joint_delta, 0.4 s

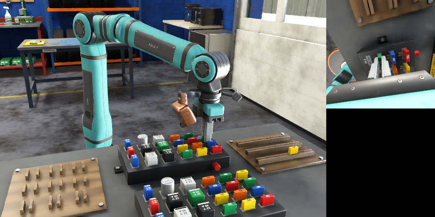R joints -36 -4 106 0 78 121, 512 324 51, 0 0 -100, 100 7 0, 8. Camera 1283 1 460, -91 22 -36, 23 97 0

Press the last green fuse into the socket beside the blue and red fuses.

R499499501496497502510
